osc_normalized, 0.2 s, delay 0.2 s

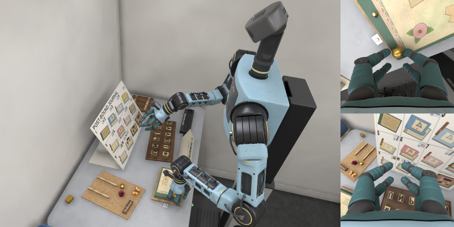R 483 -82 208, 71 27 -65, 36 -93 0, 16, tips 19 -16 131, 19 16 131, -19 16 131, -19 -16 131. L 244 185 48, -7 4 -100, -49 -87 0, 27, tips 19 21 131, 19 -21 131, -19 -21 131, -19 21 131. Base. Camera 254 830 1083, 9 -76 -64, -98 -19 9

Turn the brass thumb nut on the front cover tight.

[0.000, 0.000, 0.000, 0.000, 0.000, 0.000, 0.71, 0.000, 0.000, 0.000, 0.000, 0.000, 0.000, 0.000, 0.000, 0.000, 0.000, 0.000, 0.000, 0.008, -0.044, -0.004, 0.011, 0.002, 0.659, 0.53, 0.000, 0.000, 0.000, 0.000, 0.000, 0.000, 0.000, 0.000, 0.000, 0.000, 0.000, 0.000, 0.000, 0.000, 0.000]
